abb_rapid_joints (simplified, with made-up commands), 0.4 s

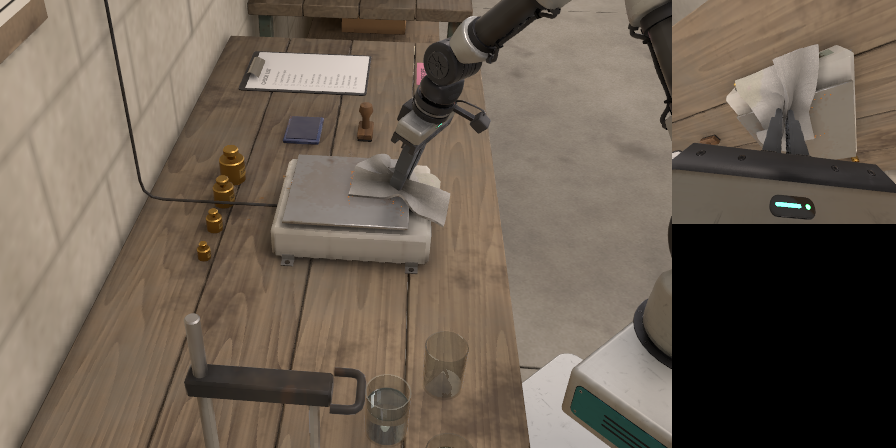R joints 22 40 19 101 -14 25 -12, 605 -45 947, 30 7 -95, -26 97 -1, 7. Torso joints 260. Camera -204 774 1716, 61 -51 -60, -64 -77 0
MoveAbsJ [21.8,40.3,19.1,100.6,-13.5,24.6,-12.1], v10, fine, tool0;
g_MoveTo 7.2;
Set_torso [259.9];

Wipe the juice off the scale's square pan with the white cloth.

MoveAbsJ [10.4,30.9,14.8,118.0,-13.5,15.8,-1.7], v300, fine, tool0;
g_MoveTo 4.9;
